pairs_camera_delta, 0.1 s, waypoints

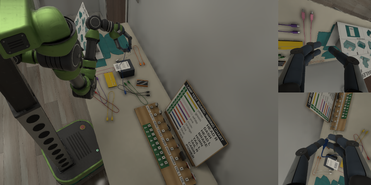R -60 -256 1190, 56 68 48, -73 68 -12, 5, tips 0 -7 146, 12 17 147, -12 12 145. L -396 -251 1492, 10 15 98, -50 -85 18, 18, tips 0 18 145, 12 -17 146, -12 -17 146. Base. Camera 1252, 7 -59 -81

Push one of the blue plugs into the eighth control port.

R: position x=+0 y=+0 z=+0 rotation rx=-0.4 ry=-0.2 rz=+0.3 grip=-5 thumb thumb_x=+0 thumb_y=+13 thumb_z=-6 middle middle_x=+0 middle_y=-21 middle_z=-10 | L: position x=+0 y=+0 z=-1
